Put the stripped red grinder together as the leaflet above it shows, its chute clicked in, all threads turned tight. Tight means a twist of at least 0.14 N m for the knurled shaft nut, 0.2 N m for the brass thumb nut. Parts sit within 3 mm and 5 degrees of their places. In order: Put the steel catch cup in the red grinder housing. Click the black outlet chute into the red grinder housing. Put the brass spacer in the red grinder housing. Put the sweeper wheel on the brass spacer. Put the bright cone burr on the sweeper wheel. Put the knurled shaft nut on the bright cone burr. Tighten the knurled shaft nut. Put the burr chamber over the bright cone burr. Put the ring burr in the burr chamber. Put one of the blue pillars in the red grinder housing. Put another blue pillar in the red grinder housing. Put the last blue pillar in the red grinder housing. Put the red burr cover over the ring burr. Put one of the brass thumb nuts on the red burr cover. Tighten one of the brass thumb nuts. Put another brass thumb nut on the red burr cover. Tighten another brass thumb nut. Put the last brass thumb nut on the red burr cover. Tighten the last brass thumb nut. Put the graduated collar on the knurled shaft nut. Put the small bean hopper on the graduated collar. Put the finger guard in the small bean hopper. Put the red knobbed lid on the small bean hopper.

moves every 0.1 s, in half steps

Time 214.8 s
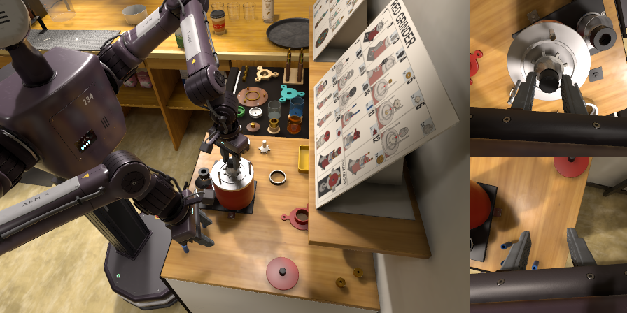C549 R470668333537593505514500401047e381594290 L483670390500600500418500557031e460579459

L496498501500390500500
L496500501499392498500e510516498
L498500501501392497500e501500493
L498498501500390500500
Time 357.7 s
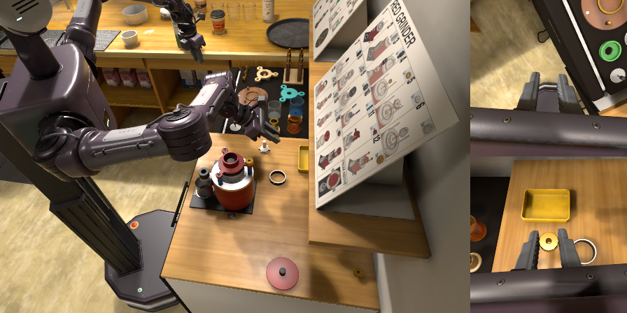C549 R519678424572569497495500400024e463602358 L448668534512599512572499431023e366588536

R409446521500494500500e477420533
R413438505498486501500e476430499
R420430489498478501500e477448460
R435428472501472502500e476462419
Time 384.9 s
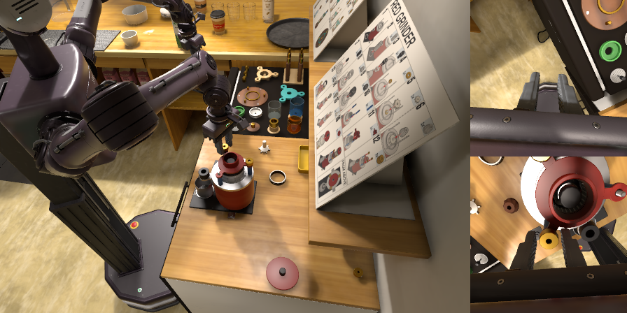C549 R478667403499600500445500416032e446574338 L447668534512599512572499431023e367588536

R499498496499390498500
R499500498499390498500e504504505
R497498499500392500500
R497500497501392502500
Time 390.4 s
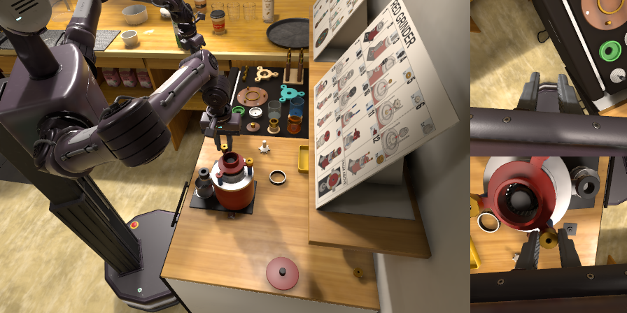C549 R478667403500600500402500519023e449580336 L447668534512599512572499431023e367587536

hold
hold
hold
hold
R499500498500522500500
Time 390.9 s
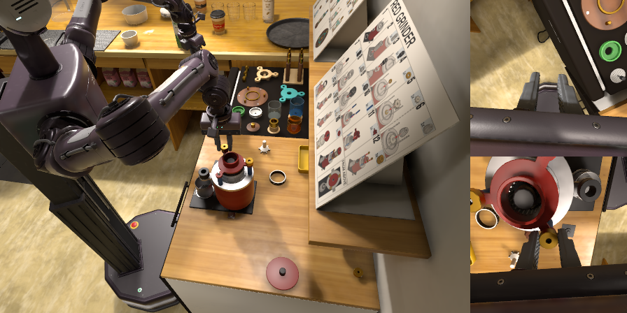C549 R478667403500600500400500508023e449580336 L447668534512599512572499431023e367587536

R499500498500546500500e499494507
R499500498500556500500
R499500496500554500500
R499498496500536500500
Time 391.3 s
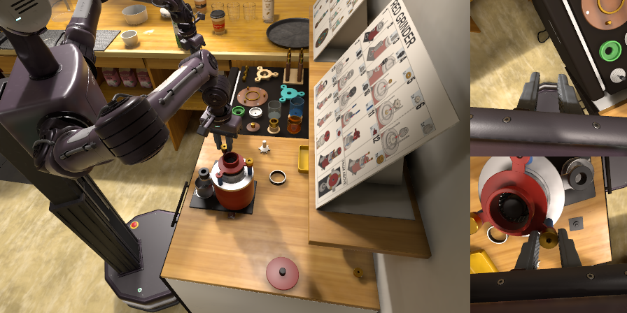C549 R478667403500600500409500542024e449580336 L447668534512599512572499431023e367588536

R499498498500514500510
R499498498500504500508e500494506
hold
hold
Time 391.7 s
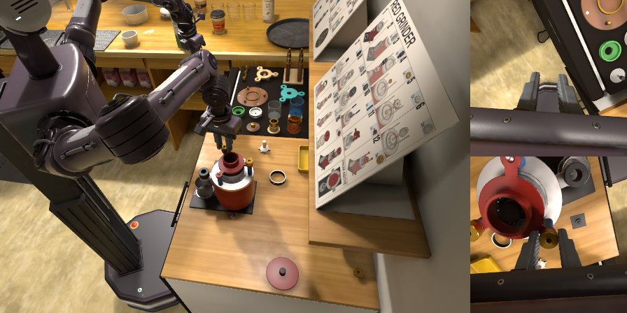C549 R478667403499600500412500547024e449580336 L447668534512599512572499431023e367587536

hold
R497500497
R497500497
hold
hold
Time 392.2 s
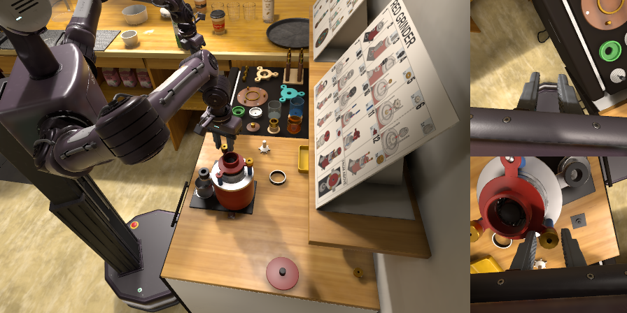C549 R478667403499600500412500548032e449580336 L447668534512599512572499431023e367587536

R497480499
R494462496500496500510e485476506
R473454487493478503500e473458513
R450458477485460506500e465444525
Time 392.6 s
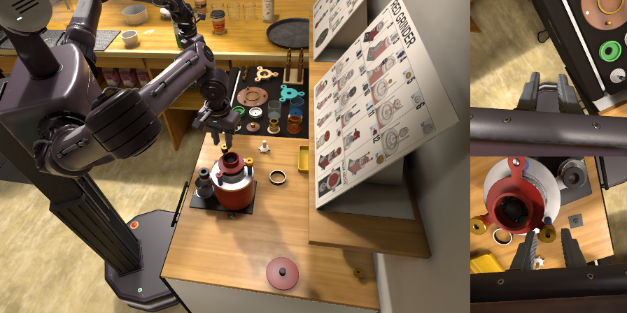C549 R476661402499600498409500541032e446575337 L448668534512599512572499431023e367588536

R436470470479450506500e463444530
R430480466474444506500e459444536
R431486463473440502500e458450534
R436488463474440500500e462458528
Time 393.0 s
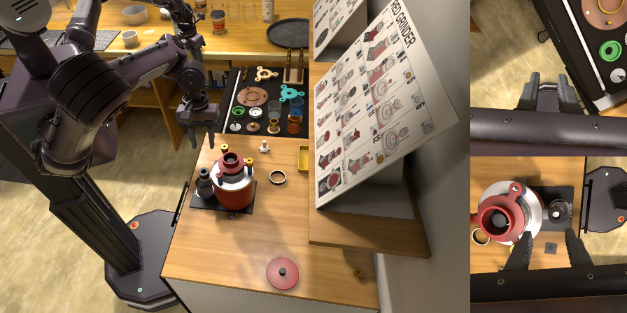C549 R461656395500598479400501501042e436562342 L447668534512599512572499431023e367588536

R444492458475442497500e465468521
R457496453474442495500e467474513
R477506443475440493500e471480503
R501514433478442489500
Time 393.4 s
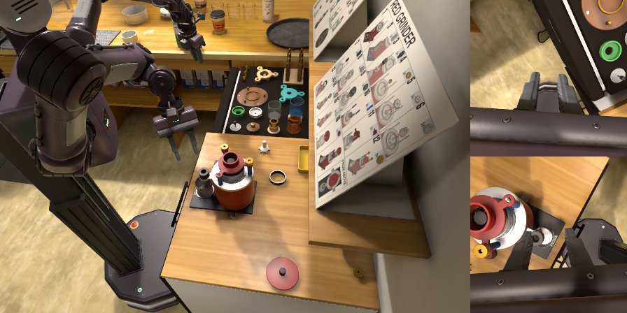C549 R452655386517592464410500457042e428556344 L447668534512599512572499431023e367588536

R533526426483450490500
R558536425487460490500
R572542428491472493500e528534456
R576542433493480494500e529540454
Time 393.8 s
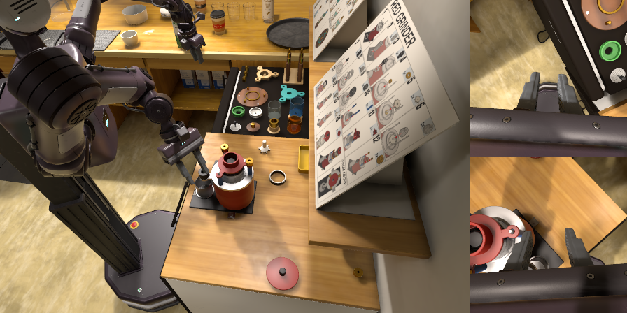C549 R463663370535586463428500431042e430560336 L447668534512599512572499431023e367587536

R580540435495482493500e527546448
R580538437497482493500e534574424
R578540436497482493500e533602407
R579544434497484493500e518612406
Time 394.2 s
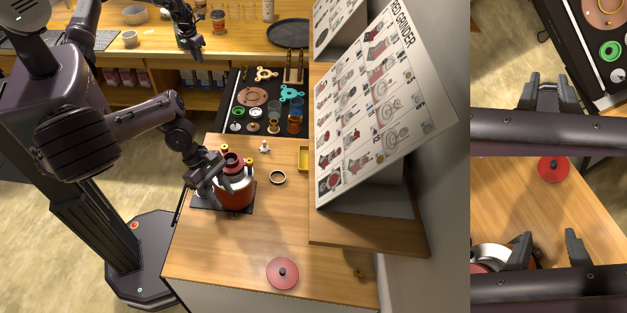C549 R481672357543584466439500421042e436575320 L447668534512599512572499431023e367587536

R581542433497484493500e499608416
R581540433495484493500e486598428
R580540435497484493500e475590437
R579540438497482493500e469590446
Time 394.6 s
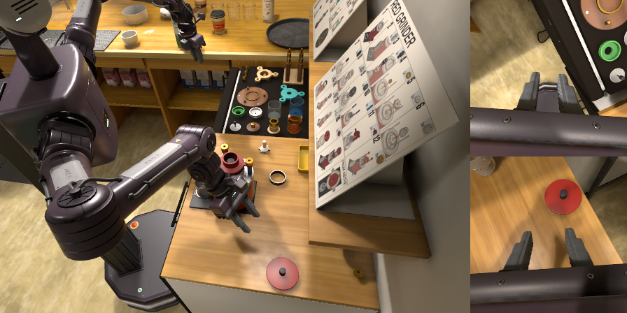C549 R499681343551581470450500414042e432597303 L448668534512599512572499431023e367588536

R580540437496482491500e463588452
R585540438498480490500e466574464
R589536442498476490500e471554475
R594530449497472488500e485540484
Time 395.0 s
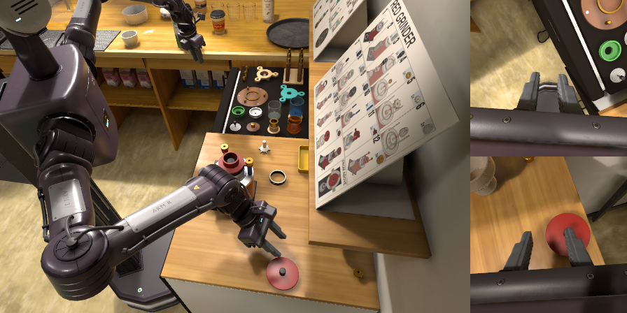C549 R517690331559577477464500407042e425613295 L447668534512599512572499431023e367588536

R597528457497470486500e496530495
R599524462498466484500e510520503
R604520469500460483500e523514510
R604516475501458480500e539512521
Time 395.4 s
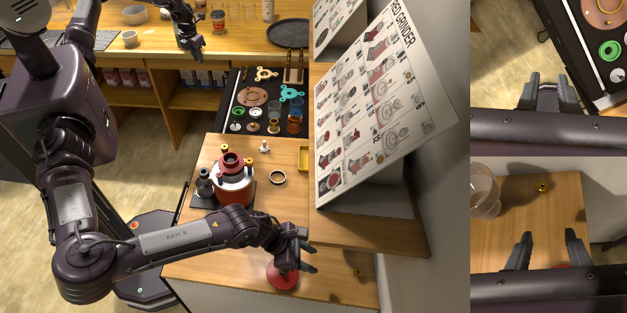C549 R539696323570571493490500401042e427617296 L448668534512599512572499431023e367588536

R598516480501460482500e550514532 Le506502500
R588514484502464484500e558516541
R567522490502474488500
R546528496501486493500
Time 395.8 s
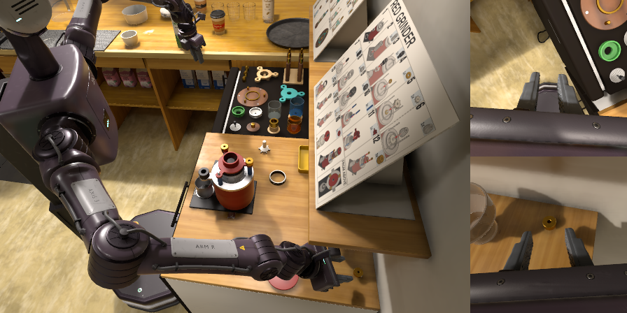C549 R558701319577563512515500401042e438620303 L448668534512599512572499431023e367588537

R529524501502494495500
R514518503
R503508501
R498500501
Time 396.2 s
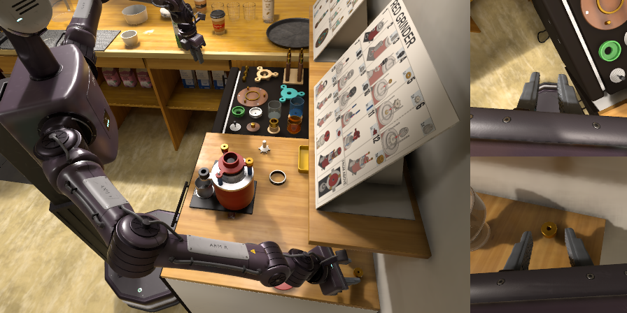C549 R563706320578561515518501402042e442624307 L448668534512599512572499431023e366588537

R497498499
hold
hold
hold
R497496503
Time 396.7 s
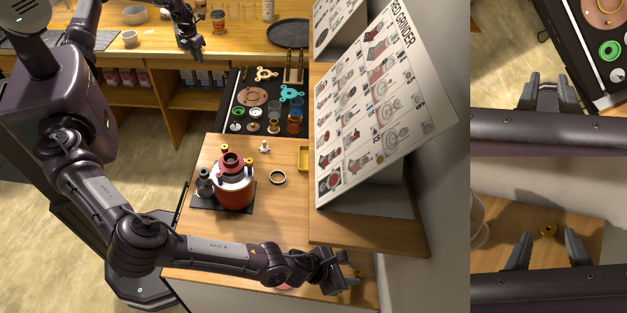C549 R563706319578561515518501402042e442624308 L448668534512599512572499431023e367588537

hold
hold
hold
R510506503
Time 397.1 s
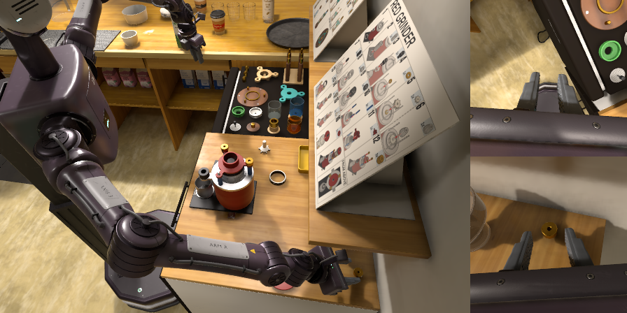C549 R563706320578561515518501402042e442624307 L448668534512599512572499431023e367588537

R521516504498500501500
R525520507
R522518506
R515512505
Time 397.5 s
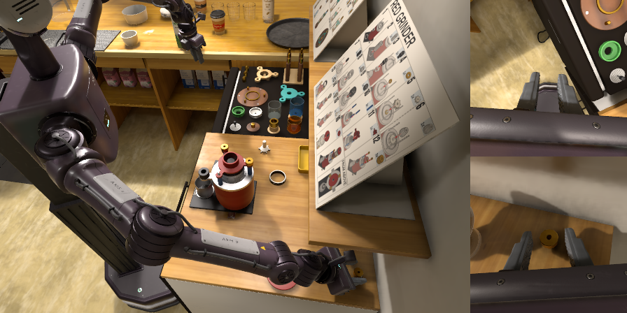C549 R569710321577562514518500402042e448628314 L448668534512599512572499431023e367588537

R510506503
hold
R498498501
hold
R498498501500500500460
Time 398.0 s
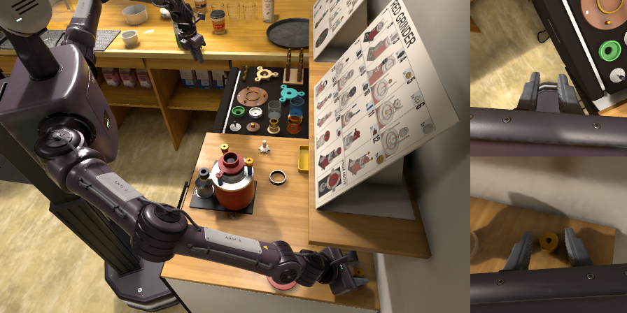C549 R570711321577562514518500402042e449630316 L448668534512599512572499431023e366588537

R498498501500500500460
R496498501500500500460
R496496501500500500463
hold
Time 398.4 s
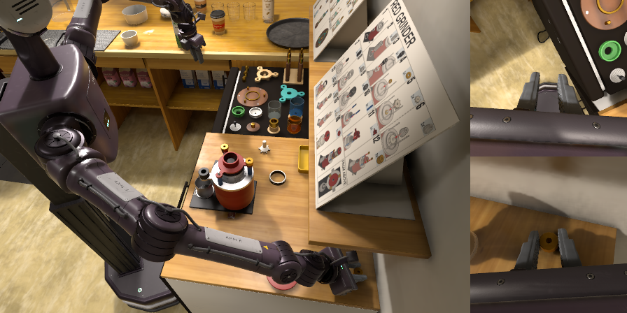C549 R570711321577562514518500402024e449630316 L448668534512599512572499431023e367588537

hold
hold
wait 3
R496480501
R493462503499502498500
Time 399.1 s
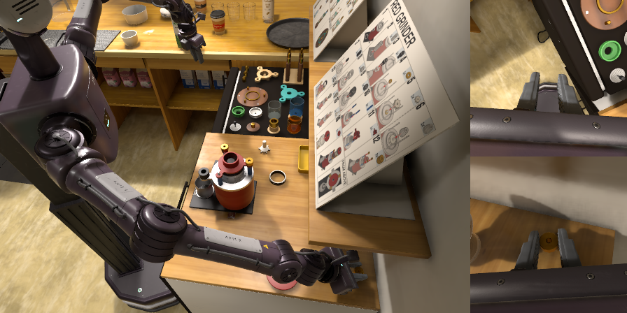C549 R570709321577562514518500402024e449629316 L448668534512599512572499431023e366588537

R472452516500506500500
R448452532500510500500
R427458544500514500500
R417466551500518500500
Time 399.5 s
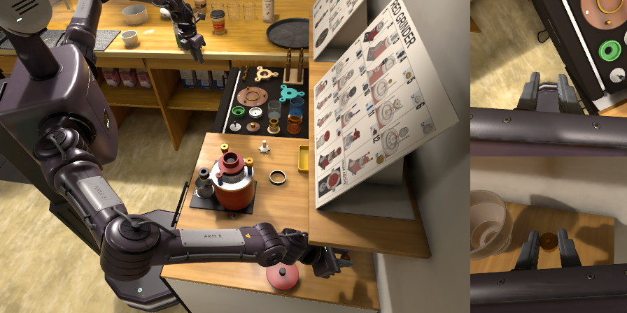C549 R558700328578562507509500400024e440621305 L447668534512599512572499431023e366588537

R416470553500518500500
R416470553500518500500
R415468552500520500500
R416462549500520500500
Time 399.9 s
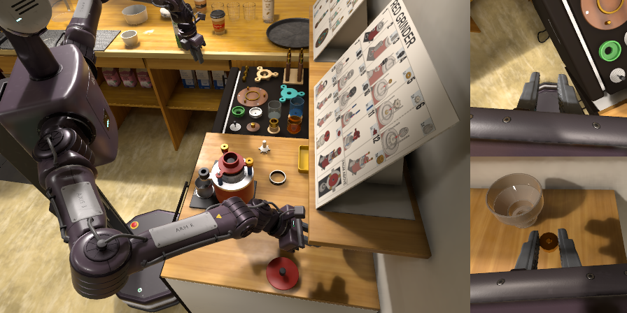C549 R540693340579561495494500400024e430619298 L448668534512599512572499431023e367588537

R417456544500520500500
R417450540500522500500e497486499
R419444535500524500500
R424436531500524500500
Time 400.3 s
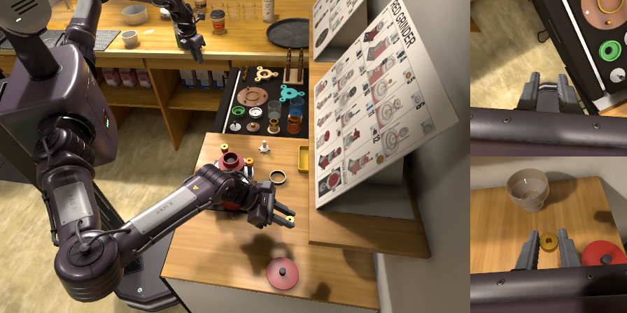C549 R522682348577561483479500402024e427617296 L447668534512599512572499431023e367588537

R426434530501524502500
R430436530501522502500
R447450524498518501500e558436552
R466466516498512501500e543410552
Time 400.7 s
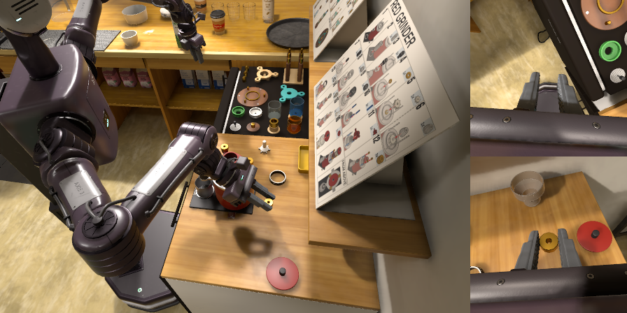C549 R509670355575561474467501406024e437609303 L448668534512599512572499431023e367588537

R474470506498510501500e525400550
R475474502498510501500e517406553
R474474504500510500500e511418554
R470470510500510500500e506416562
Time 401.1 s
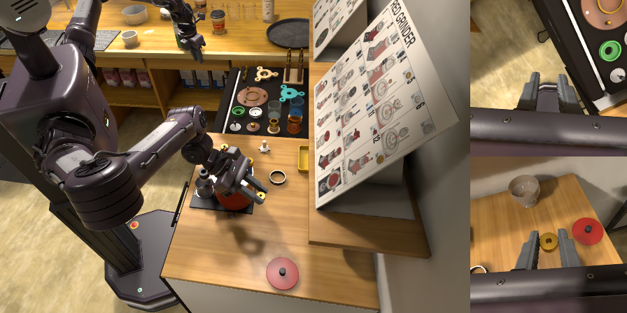C549 R504664356572561469460500408024e440590313 L447668534512599512572499431023e367588537

R453454521500514500500e495390590
R437436530500520500500e476372611
R427428532498522501500e457382612
R423430533498522501500e444404600
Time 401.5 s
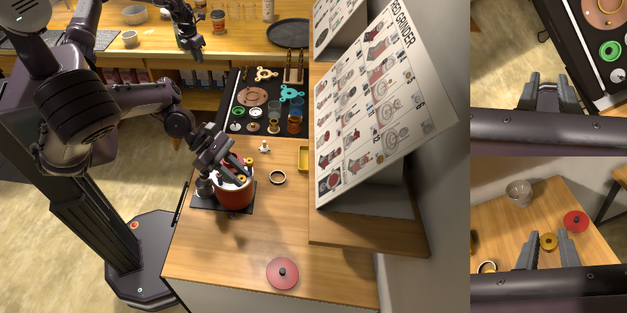C549 R491651362568561459448500415024e434565334 L448668534512599512572499431023e367588537

R424434535501522502500e437424590
R426448541501522502500e438440586
R436480550501518502500e452458599
R448516553501512502500e472478606
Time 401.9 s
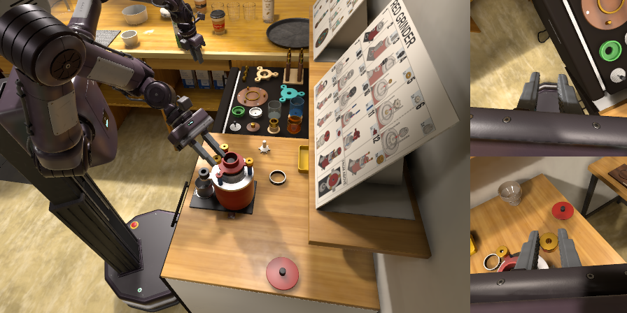C549 R476643372561561449436500423024e421551353 L447668534512599512572499431023e367588537

R474550547e510502593
R496572532e541524574
R502570516503496501500e546530555
R500556506503496501500e535526540
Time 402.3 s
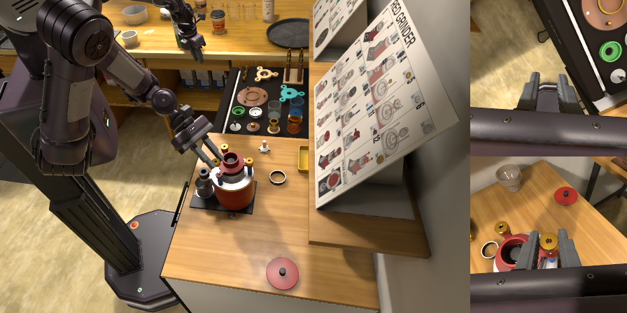C549 R475657378561561449436500423024e426553370 L448668534512599512572499431023e367588537

R498538501
R496522500
R496510500
hold
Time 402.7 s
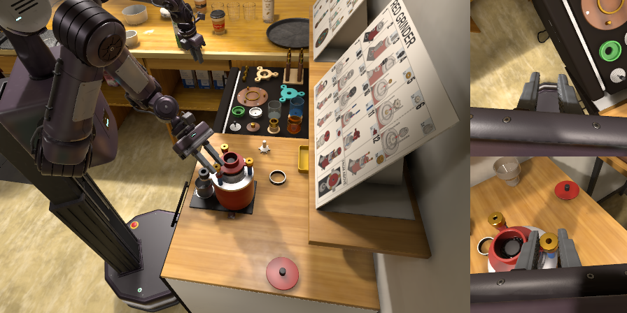C549 R474661379560562450436500423024e430556374 L447668534512599512572499431023e367588537

hold
hold
hold
hold
R498500494
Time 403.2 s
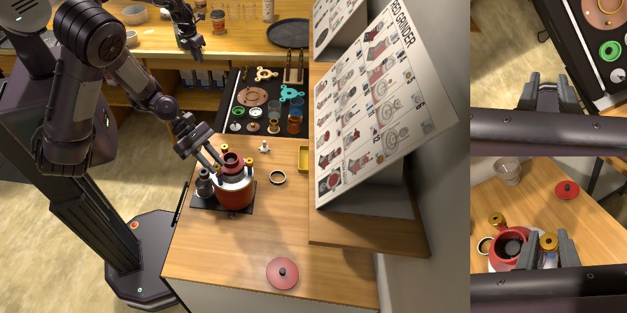C549 R475661379560562450436500423024e430556374 L448668534512599512572499431023e367588537

hold
hold
hold
R500498496
R502498495
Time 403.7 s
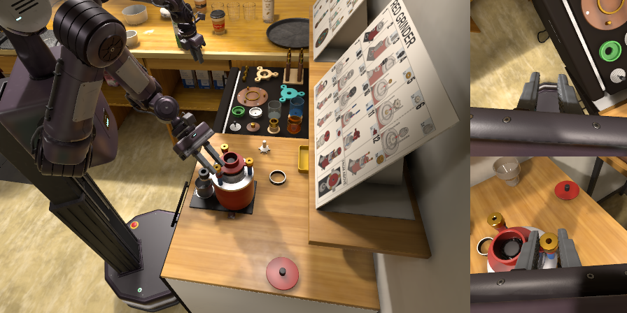C549 R475661378560562450436500423024e430556374 L447668534512599512572499431023e367588537

R502500495
hold
R499504496
R499508496
